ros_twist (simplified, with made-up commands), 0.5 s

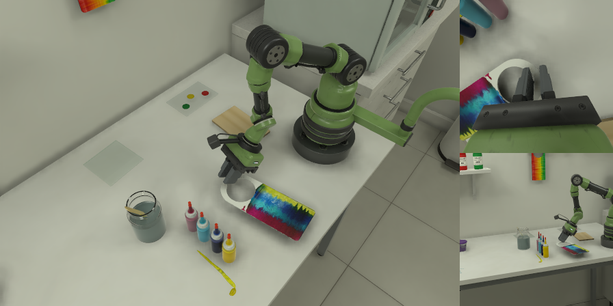R 307 -100 46, 56 -14 -82, -25 -97 -1, 15. Camera 704 260 775, -48 -43 -76, -67 75 0

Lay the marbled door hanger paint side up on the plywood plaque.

twist: {linear: {x: 0.014, y: -0.078, z: 0.020}, angular: {x: -0.01, y: -0.01, z: 0.49}}
gripper: {position: 0.013}
